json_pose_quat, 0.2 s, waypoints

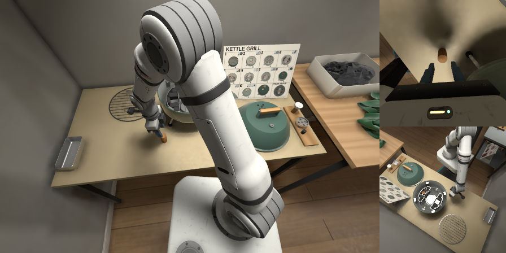R 383 316 842, 0 -15 -99, 100 0 0, 42. Camera -7 154 1490, 54 3 -84, 6 -100 0
{"arm": {"position": [0.383, 0.316, 0.842], "rotation": [0.053, 0.706, 0.705, -0.050], "gripper": 0.042}}

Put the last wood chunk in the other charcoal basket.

{"arm": {"position": [0.383, 0.316, 0.841]}}
